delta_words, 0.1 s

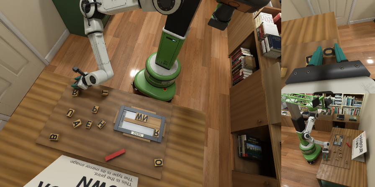R -370 745 400, -79 59 17, 21 0 98, 41. Base. Camera 794, 5 91 41, 100 -6 0

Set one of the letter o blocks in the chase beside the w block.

R right 8 up 24 near 4 tipright 1 close 10
